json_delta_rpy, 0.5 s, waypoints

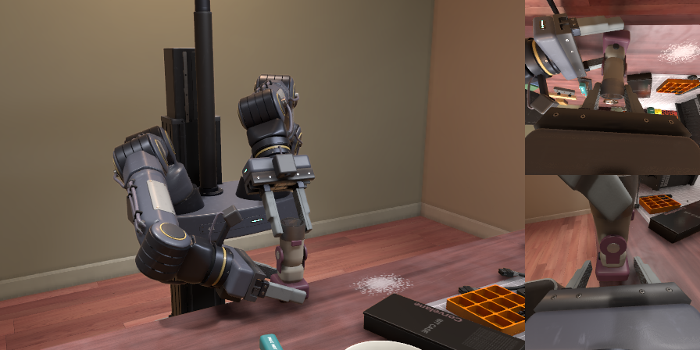R 707 -159 22, 12 90 -41, 99 -14 0, 78. L 713 -154 127, 61 -8 -79, 12 99 -1, 41. Camera 1391 -569 402, -86 46 -23, 47 88 -1

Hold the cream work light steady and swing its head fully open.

{"right": {"position": {"x": -5.0, "y": -38.5, "z": 21.0}, "rotation": {"roll": 0.0, "pitch": -0.1, "yaw": 0.0}}, "left": {"position": {"x": -9.5, "y": 0.2, "z": -2.3}, "rotation": {"roll": -0.1, "pitch": -4.2, "yaw": -0.9}, "grip": 0.33}}
